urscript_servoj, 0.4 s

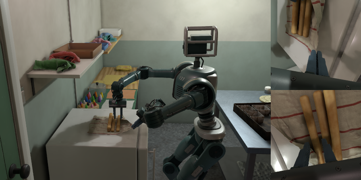R joints 89 10 -94 73 90 -85 -30, 513 -3 56, 1 0 -100, 100 6 1, 30. L joints 80 41 -105 140 23 -91 13, 402 123 50, 72 -1 -70, -70 1 -72, 2. Torso joints 367. Base. Camera 320 1575 773, 5 -95 -32, -100 -5 0
servoj([1.5558, 0.1676, -1.6419, 1.2712, 1.5718, -1.4921, -0.5277]) # right
rq_move(186) # right
servoj([1.3968, 0.7241, -1.8389, 2.4384, 0.4072, -1.5905, 0.2189]) # left
rq_move(251) # left
set_torso([0.367])
set_base([0.000, 0.000, 0.0000])

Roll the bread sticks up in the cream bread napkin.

servoj([1.5262, 0.1712, -1.6541, 1.2842, 1.5508, -1.4694, -0.5170]) # right
servoj([1.3963, 0.7241, -1.8397, 2.4387, 0.4053, -1.5911, 0.2196]) # left
rq_move(252) # left
set_base([0.000, 0.000, -0.0003])
